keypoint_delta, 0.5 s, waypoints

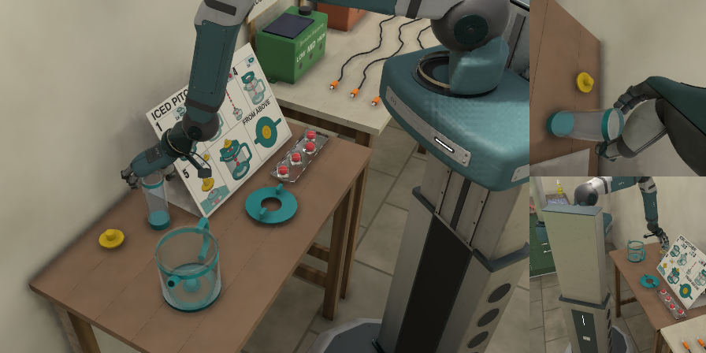R -260 829 946, -13 89 43, -96 0 -28, 61, tips 15 9 124, 21 84 125, 4 86 125. Base. Camera 974, 0 65 76, 100 0 0

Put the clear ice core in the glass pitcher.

R500502500482501495517501504t500509500i500491500m500490500 B500500500
